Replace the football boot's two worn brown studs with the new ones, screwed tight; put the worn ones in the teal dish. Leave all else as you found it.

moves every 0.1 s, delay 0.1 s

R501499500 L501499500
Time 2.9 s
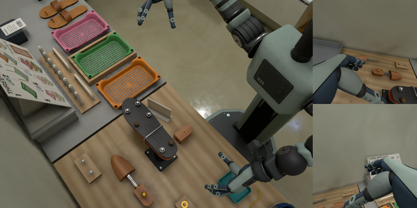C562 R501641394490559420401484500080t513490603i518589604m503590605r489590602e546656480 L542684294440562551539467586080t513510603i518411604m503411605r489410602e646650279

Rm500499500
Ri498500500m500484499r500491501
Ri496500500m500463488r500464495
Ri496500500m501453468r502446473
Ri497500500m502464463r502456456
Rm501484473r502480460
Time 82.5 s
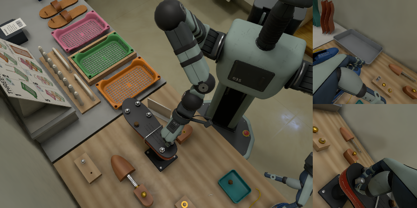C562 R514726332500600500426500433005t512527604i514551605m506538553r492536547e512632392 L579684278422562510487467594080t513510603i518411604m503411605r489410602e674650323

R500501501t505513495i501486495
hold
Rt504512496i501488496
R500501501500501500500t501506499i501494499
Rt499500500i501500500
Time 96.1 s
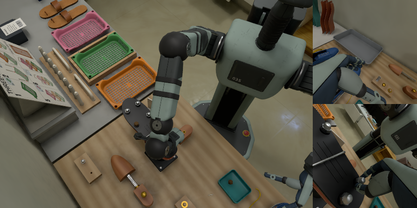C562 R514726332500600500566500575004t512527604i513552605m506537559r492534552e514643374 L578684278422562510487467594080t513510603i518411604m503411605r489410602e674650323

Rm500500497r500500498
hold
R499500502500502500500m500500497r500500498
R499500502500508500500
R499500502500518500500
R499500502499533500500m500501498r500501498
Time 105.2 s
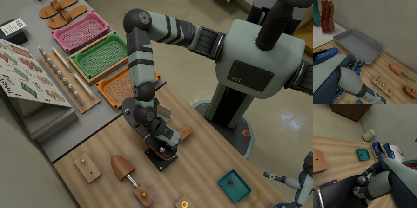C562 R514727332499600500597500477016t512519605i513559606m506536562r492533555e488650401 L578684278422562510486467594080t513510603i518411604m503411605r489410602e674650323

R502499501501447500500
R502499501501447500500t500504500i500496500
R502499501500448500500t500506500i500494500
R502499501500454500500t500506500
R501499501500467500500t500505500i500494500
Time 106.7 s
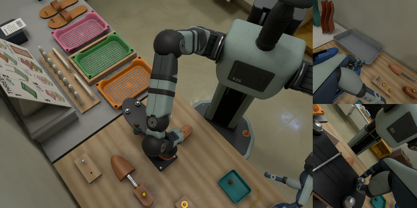C562 R514726332500600500580500560004t511527604i513551605m506536558r492534551e510644377 L579684278422562510487467594080t513510603i518411604m503411605r489410602e674650323

R498500502499553500500
R498500502499553500500t504514496m500500497r500500498
R499500502500553500500
R498501502499553500500
R498501501499552500500t505513496m500501499r500501499
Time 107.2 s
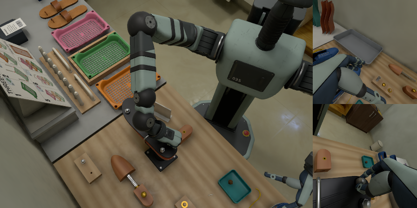C562 R514726332500600500593500462003t511528604i513552606m506536554r492534548e487649404 L579684278422562510487467594080t513510603i518411604m503411605r489410602e674650323

R498501502499552500500
R498501502499553500500
R498502502499553500500
R498502502500553500500m500501499r499501499
R499501502500553501500
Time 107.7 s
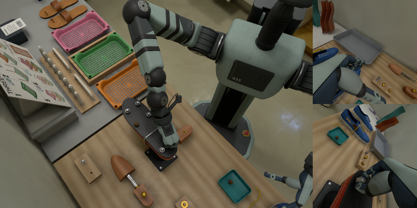C562 R514726331501600500525500403004t513528604i513552606m506538553r492535548e486648415 L578684278422562510487467594080t513510603i518411604m503411605r489410602e674650323

R499501502500553501500e530471471
R500501502499552501500e535473459
R500500501499551501500
R500500501499546500500
R500500501499534500500
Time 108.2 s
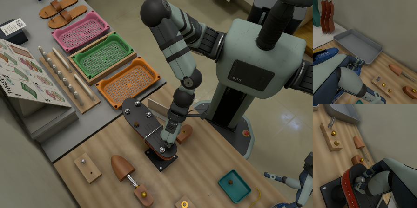C562 R514727332500600500439500421005t514527605i513551605m506538552r491536547e505634396 L578684278422562510487467594080t513510603i518411604m503411605r489410602e674650323

R500500501499521500500t500508497i501491497
R499500501499511500500t501502500i500499500
R499500502500504500500t501500500i500501500
R500500502500499500500t502500500
R500500501500495500500t501500500i500501500
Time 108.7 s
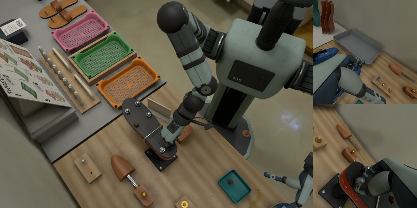C562 R514727332500600500425500434007t513525605i513553606m506538552r491536547e512632391 L578684278422562510487467594080t513510603i518411604m503411605r489410602e674650323

R500500501500489500500t501499500i500501500e485505508
R499500501500480500500t501496500i500504500
R499500501501466500500t500493499i500508499m500500502r500499503
R499500502501456500500t499495500i500506500m500498504r501498505
R498500502501451500500i500503500m500498507r501498507
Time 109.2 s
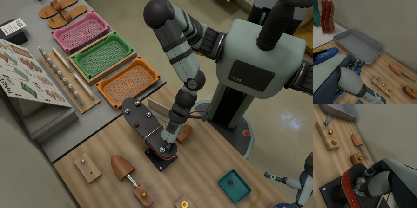C562 R515727332500600501462501408016t514520604i513559605m506538554r491535549e497638403 L579684278422562510487467594080t513510603i518411604m503411605r489410602e674650323

R498500502501450500500m500499506
R499500501500448500500m499500505r500500503e468535527
R501500501500447500500m499500503r500500502
R501500501500447500500
R501499500500447500500m500500501
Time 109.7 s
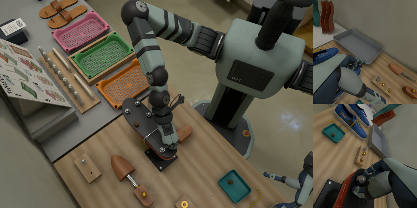C562 R514727332500600500550500414016t513519605i513560605m505536561r492533555e483652415 L578684279422562510487467594080t513510603i518411604m503411605r489410602e674650323

R501499500500447500500
R502499501501447500500
R502499501501448500500
R502499501500448500500
R502499501500448500500
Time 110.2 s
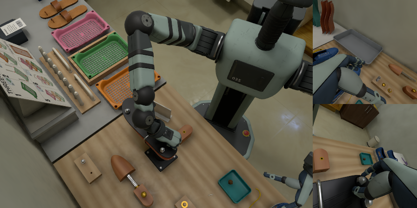C562 R514727332500600500599500490016t513519605i513560605m505536562r492533555e490648397 L578684278422562510486467594080t513510603i518411604m503411605r489410602e674650323

R502499501500447500500t500503500i500498500
R502499501501447500500t500506500i500495500
R502499501501451500500i500495500
R501499501500463501500t500506500i500495500
R500499502500477501500t499505500i500495500
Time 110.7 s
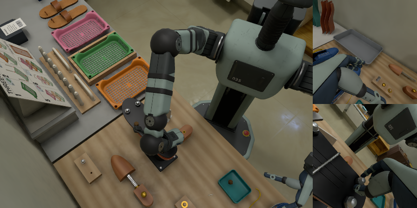C562 R514727331500600500572500569008t513525605i513555606m505536562r492533555e511644376 L579684278422562510487467593080t513510603i518411604m503411605r489410602e674650323

R499499502500490500500t499505500i500494500
R499500502t499501500i500494500
Rt500506498i500495498
R500500501500500500500t501511496i502490496m500500498r500501498
Rt502517494i503486494m500500497r500500497
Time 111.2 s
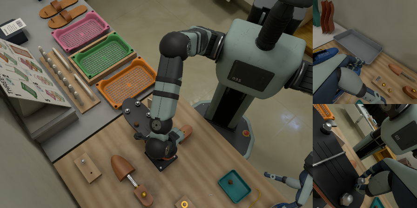C562 R514726332500600500566500575005t513526605i513552606m505536562r492534555e514644374 L578684278422562510487467594080t513510603i518411604m503411605r489410602e674650323

R500500501500502500500
R500500502500508500500i502486495m500500497r500500498
R499499502499517500500m500500497r500500498
R499500502499533500500r500500498
R499500502499547500500m500500497r500500498
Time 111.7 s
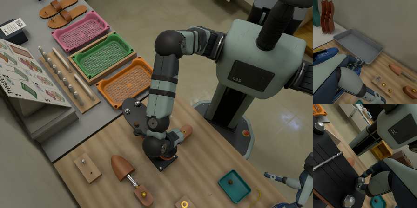C562 R514727332500600500583500556004t512527604i513552605m505537557r492534551e507644379 L579684278422562510487467594080t513510603i518411604m503411605r489410602e674650323

R499500502500553500500
R499500502500554500500m500500498r500500498
R499500502500555500500
R499501502499555500500t505515495m500501498r500501498
R498501501499554500500
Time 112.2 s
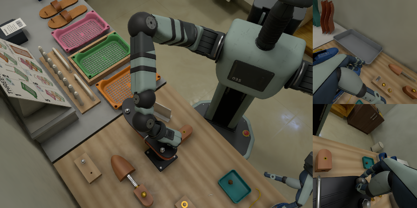C562 R515726332500600500593500464004t510528604i513552605m505537554r492534549e487649403 L578684278422562510487467594080t513510603i518411604m503411605r489410602e674650323

R498502502499554500500
R498501502499555500500
R498501502499555501500r500501499
R499502502500554501500
R499501502500554501500
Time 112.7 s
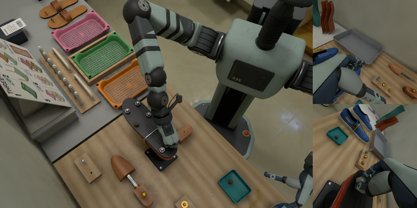C562 R515727332501600500523500403004t513528604i513552605m505538553r492535547e486647415 L578684278422562510487467594080t513510603i518411604m503411605r489410602e674650323

R499501502499552501500e527475471
R499500501499549501500e532478462
R500500501499539500500
R500500501499527500500t502511497i502489497
R499500501500515500500t502505499i501496499
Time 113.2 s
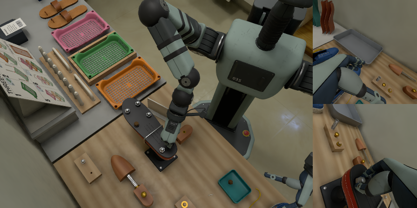C562 R515727332500600500450500413004t512528604i514552605m505538553r492536547e501636400 L579684278422562510487467593080t513510603i518411604m503411605r489410602e674650323

R499500501500506500500t502500500i500501500
R499500502500501500500t502500500
R499500502500497500500t502500500i499502500
R500500501500489500500
R500500501500480500500t501498500i499503500
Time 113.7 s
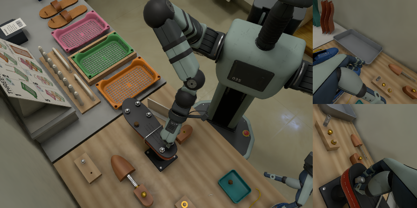C562 R514727332500600500451500413007t513526605i513554605m505538553r492536547e501636400 L578684278422562510487467594080t513510603i518411604m503411605r489410602e674650323

R499500501500475500500t501493500i500506500m500500502r500499502
R499500501500475500500t501490499i500506500m500498503r500499504
R500500501500483500500t500493500m500498506r500500505
Rt499497500m500499506r500499505
Rt499500500m500500505r500499504
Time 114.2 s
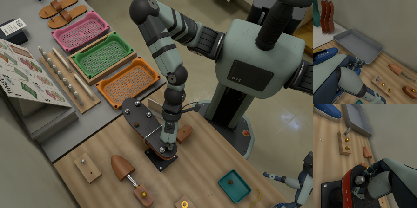C562 R514727332500600500482500402018t513517605i513561605m505536558r492535552e491642409 L578684279422562510487467594080t513510603i518411604m503411605r489410602e674650323

R501499501500500500500m500501504r500499503
hold
Rt500499500i500501500r500500501
R500501501
R500502501
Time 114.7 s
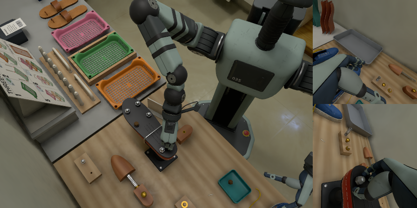C562 R514727332500600500482500402019t513517604i513562605m505536562r492534555e491642409 L578684278422562510487467594080t513510603i518411604m503411605r489410602e674650323

R500503501
R500504501i499501500
R500499501
hold
hold
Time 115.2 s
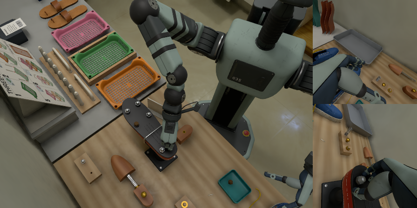C562 R514727332500600500482500402020t513517604i512562605m505536562r492534555e491642409 L578684278422562510487467594080t513510603i518411604m503411605r489410602e674650323

hold
hold
hold
R501498501496500501500t500502500i500497500
R502498501493501501500
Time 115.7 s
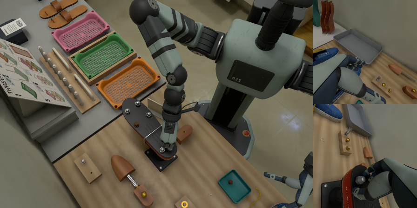C562 R514727332500600498482498402019t513517604i512562605m505536562r492534555e491642409 L578684278422562510487467594080t513510603i518411604m503411605r489410602e674650323

R502498502495504501500t500507499i501492499m500500499r500500499
R501498501498506501500t500502500i500498500m499500500r500500501
R501499500499505500500t500504499i500496499m500500499r499500500
Rt500499500i500502500m500500501r500500501
R500500502
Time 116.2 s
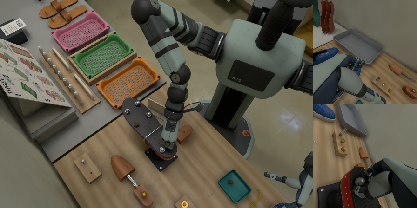C562 R515727331499600493475493403012t513522604i513557605m505536562r491534555e492641408 L578684278422562510487467594080t513510603i518411604m503411605r489410602e674650323

Rt500499501i500500501
Rt500503501i500497501
Ri500496500
Rt500505500i500494500
Rt500506500i500494500
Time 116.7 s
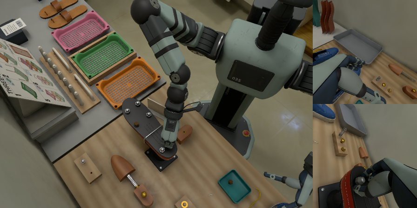C562 R515727332499600493475493403009t513524605i513554606m505536563r492534556e492641409 L578684278422562510487467594080t513510603i518411604m503411605r489410602e674650323

Ri500494500
Rt500503499i500496499
Rt501508497i502491496m500500498r500500498
Rt501514495i503485494m500500497
Rt501516495i503484494r500500497
Rm500500497
Rm500500497r500500498
Rr500500498
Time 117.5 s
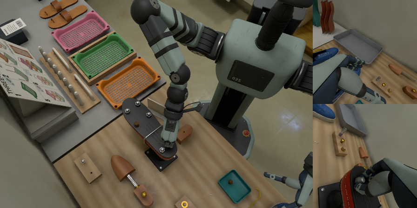C562 R514727332499600493475493403004t513527604i514551605m505537560r492534553e492641409 L578684278422562510487467594080t513510603i518411604m503411605r489410602e674650323

Rm500500497r500500498
hold
Rm500500497r500500498
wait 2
Rm500501498r500501498
hold
R501499501
hold
Rr499501499
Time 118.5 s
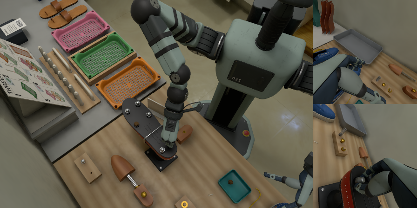C562 R514727332499600493475493403005t513527604i514551605m505538553r491535547e492641409 L578684278422562510487467594080t513510603i518411604m503411605r489410602e674650323

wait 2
R501499500500507500500t502521491i503478490
R502499500499516500500t503523490i504476489
R503499500499529500500t503524490i504475488
R503498500499538500500
R502498500500546500500
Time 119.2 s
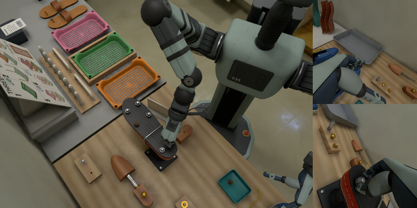C562 R515727332497600494442494419003t509528604i513551605m505538553r491536547e507633396 L578684278422562510486467594080t513510603i518411604m503411605r489410602e674650323

R502498501499552500500t508524490e561494452
R502498502499550500500
R502498502499537500500t513523490i505476489
R501498503499525500500
R502498504500520500500t517523490i504477489
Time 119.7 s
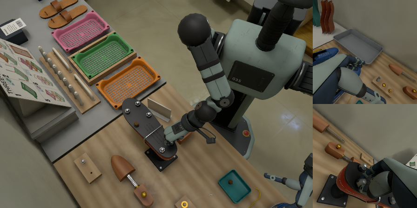C562 R514727331493600498403493477002t503529603i514550605m505538553r491536547e528633379 L578684278422562511487467593080t513510603i518411604m503411605r489410602e674650323

R502498504500517500500e514504491
Rt518523491
hold
Rt519522491
hold
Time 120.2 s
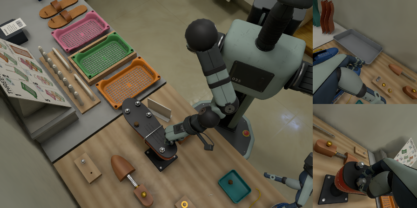C562 R514727331492600499401492491001t504530603i515550605m505538553r491536547e532634377 L578684278422562510487467594080t513510603i518411604m503411605r489410602e674650323

R500499502500500500500t520522490i503476488
hold
R501499502
Ri503477489
R501499503500500499500t515516495i502484494
R502498503501497499500t504504500i500496499
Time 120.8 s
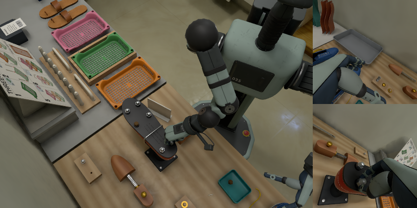C562 R514727331492600498401492490001t504529603i515550605m505538553r491536547e532634377 L578684278422562510487467594080t513510603i518411604m503411605r489410602e674650323

R502498503501492499500t500499500i499500500
R501498503501486499500i499500500
R500498503501483500500t500498500i499499499
R499499503501481500500i499499499
R498499503501481499500t500496500i500501499
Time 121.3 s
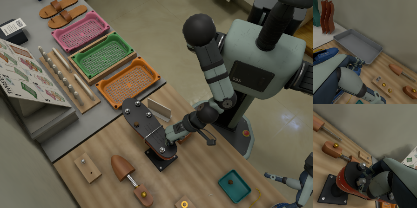C562 R515727331493600498405492470005t504528603i514554606m505538553r491536547e529631381 L579684278422562510487467594080t513510603i518411604m503411605r489410602e674650323

R498499502502485495500t503492501i499506499m500499504r500499503
R498499501503489493500t506489501i499510499m500500505r501498505
Rt507492501m500500505r501498507
Ri499504500m500500505
Rt503498500i500500501m500500504r500500504
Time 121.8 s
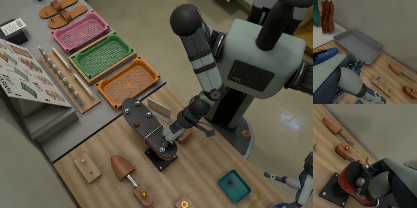C562 R515727332500600500412500452020t510517604i513564605m505537558r492533553e521630387 L578684278422562510487467594080t513510603i518411604m503411605r489410602e674650323

Rm500499504
R500497502i500499500
R499489502m500500501
R498480503500502500500
R492472506500505500500t501500500
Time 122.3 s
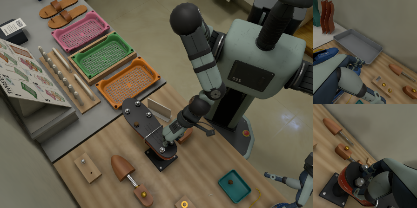C562 R515724332500600500412500452020t512516604i513563605m505536562r492534555e522629389 L578684278422562510487467594080t513510603i518411604m503411605r489410602e674650323

R483472511500510499500
R466482519500515499500
R453493525500519500500e480503514
R447498528500521500500
R449500527500520500500
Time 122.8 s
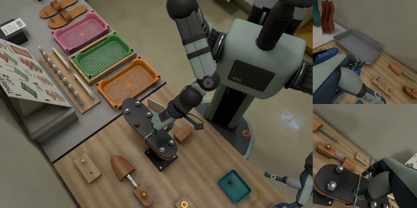C562 R500715340500600500403500474020t513516604i513563605m505537562r492534555e515627399 L579684278422562510487467594080t513510603i518411604m503411605r489410602e674650323

R456500524500516500500
R466502519500511501500
R477506513500507501500
R486508508
R494506504
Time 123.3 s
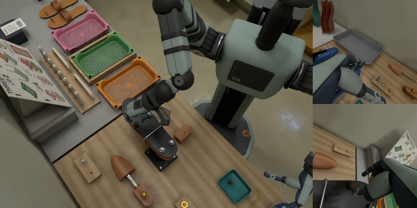C562 R482716349500600500400500495020t513516604i513563605m505537562r492534555e509629403 L578684279422562510487467594080t513510603i518411604m503411605r489410602e674650323

hold
R500500501500501500500
R501499501
hold
R501502501
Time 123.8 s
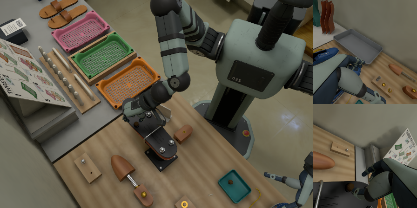C562 R480718349500600500400500497020t513516604i513563605m505537562r492534555e508630402 L578684278422562510487467594080t513510603i518411604m503411605r489410602e674650323

R504509502
R506515502
R505518502
R503516501
hold
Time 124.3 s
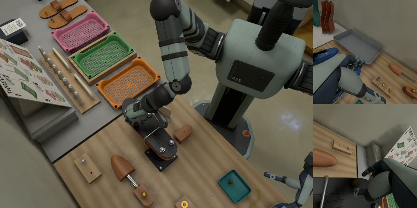C562 R482724350500600500400500497020t513516604i513563605m505537562r492534555e507632399 L578684278422562510487467594080t513510603i518411604m503411605r489410602e674650323

R500502501
hold
hold
hold
R500502501
